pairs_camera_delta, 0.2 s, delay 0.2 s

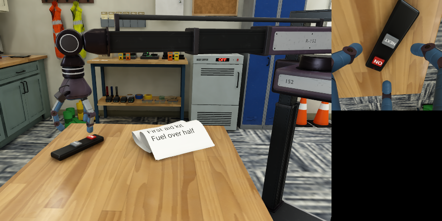R -270 42 759, -3 94 35, -82 -22 54, 85, tips 0 -51 147, 43 25 146, -44 26 147. Camera 1260, 1 -95 -31

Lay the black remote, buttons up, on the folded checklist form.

position x=-16 y=+0 z=+1 rotation rx=-2.2 ry=-0.7 rz=-1.3 grip=-1 thumb thumb_x=+0 thumb_y=+0 thumb_z=+0 index index_x=+0 index_y=+0 index_z=+0 middle middle_x=+0 middle_y=+0 middle_z=+0
